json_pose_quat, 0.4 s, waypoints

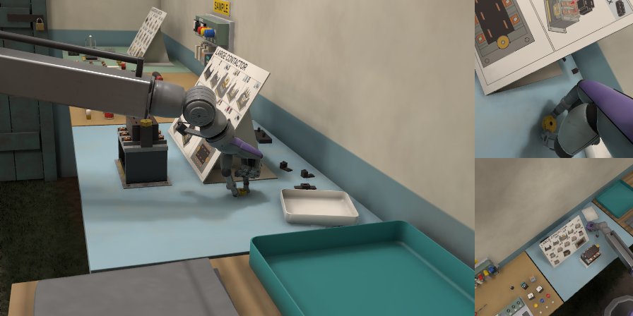R 898 191 14, 14 -16 -98, 66 75 -3, 3, tips 15 30 121, 15 65 122, 7 33 77, -8 29 70, -16 30 60. Base. Camera 958 -906 479, -6 94 -34, 99 8 5
{"arm": {"position": [0.898, 0.191, 0.014], "rotation": [0.096, 0.350, 0.930, -0.050], "gripper": 0.003, "thumb": [0.015, 0.030, 0.121], "index": [0.015, 0.065, 0.122], "middle": [0.007, 0.033, 0.077], "ring": [-0.008, 0.029, 0.070], "little": [-0.016, 0.030, 0.060]}, "base": [0.000, 0.000, 0.000]}

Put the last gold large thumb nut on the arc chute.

{"arm": {"position": [0.893, 0.193, 0.058], "gripper": 0.000, "thumb": [0.016, 0.036, 0.120], "index": [0.016, 0.061, 0.122], "middle": [0.007, 0.032, 0.074], "ring": [-0.008, 0.029, 0.066], "little": [-0.015, 0.030, 0.060]}}
